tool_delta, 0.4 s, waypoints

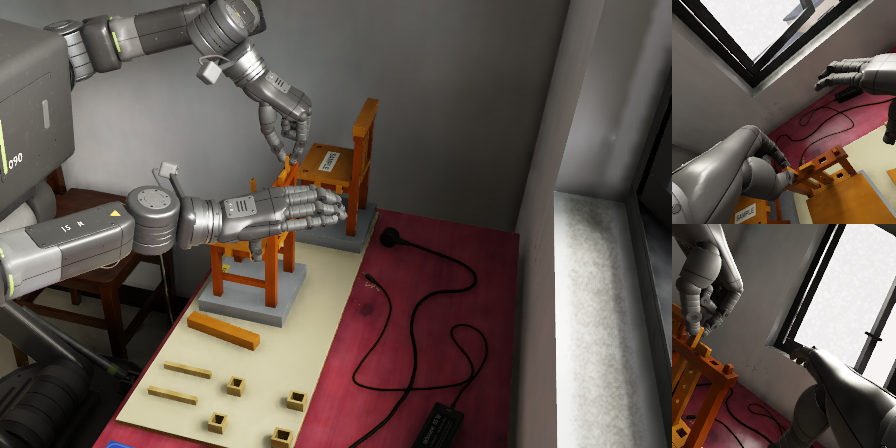R -25 595 840, 59 73 35, 76 -65 5, 96, tips 15 -29 113, 21 122 113, 4 123 114, -13 123 111, -28 118 91. L -51 552 990, 5 100 -1, -98 5 18, 0, tips 16 -41 123, 16 -55 125, 6 -45 63, -10 -43 56, -22 -41 51. Base. Camera 841, 3 57 82, 100 -5 0

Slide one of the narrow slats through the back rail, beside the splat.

R500500500t500500499i500500500m500500500r500500500l500501499 L500501505500500500501t504474487i505527485m500500500r500501500l500500500 B500500500
